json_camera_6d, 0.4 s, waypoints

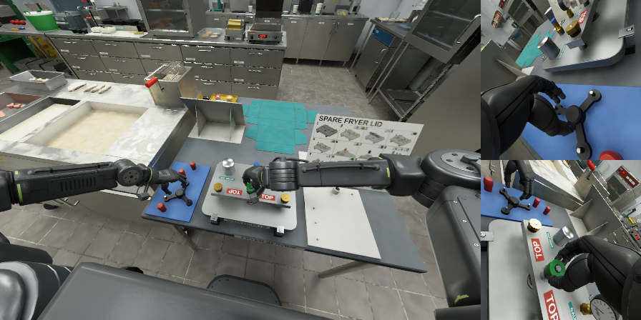R 39 95 560, 0 65 76, -53 -64 55, 26, tips 14 21 104, 21 60 105, 5 60 105, -9 36 47, -18 35 43. L -258 115 646, 0 66 75, -79 46 -41, 43, tips 13 -11 104, 20 -67 105, 5 -67 105, -8 -34 55, -18 -33 50. Base. Camera 1436, 0 -65 -76
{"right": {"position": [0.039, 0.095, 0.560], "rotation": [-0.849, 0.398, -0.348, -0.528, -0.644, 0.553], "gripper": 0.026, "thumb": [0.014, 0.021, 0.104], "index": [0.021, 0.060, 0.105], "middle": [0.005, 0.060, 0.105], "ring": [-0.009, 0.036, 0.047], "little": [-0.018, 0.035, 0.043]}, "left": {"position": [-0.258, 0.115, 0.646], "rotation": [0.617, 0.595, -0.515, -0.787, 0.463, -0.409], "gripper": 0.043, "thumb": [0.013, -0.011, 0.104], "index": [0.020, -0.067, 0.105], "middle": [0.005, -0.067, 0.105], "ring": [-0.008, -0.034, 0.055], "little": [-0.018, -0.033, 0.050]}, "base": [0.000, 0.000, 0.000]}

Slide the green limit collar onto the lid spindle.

{"right": {"position": [0.040, 0.103, 0.567], "rotation": [-0.849, 0.398, -0.349, -0.529, -0.644, 0.552], "gripper": 0.011, "thumb": [0.016, 0.038, 0.100], "index": [0.019, 0.051, 0.103], "middle": [0.005, 0.052, 0.103], "ring": [-0.009, 0.035, 0.047], "little": [-0.018, 0.034, 0.043]}, "left": {"position": [-0.258, 0.116, 0.645], "rotation": [0.617, 0.595, -0.514, -0.787, 0.462, -0.409], "gripper": 0.043, "thumb": [0.013, -0.012, 0.104], "index": [0.020, -0.067, 0.106], "middle": [0.006, -0.066, 0.105], "ring": [-0.008, -0.034, 0.056], "little": [-0.018, -0.033, 0.050]}, "base": [0.000, 0.000, 0.000]}
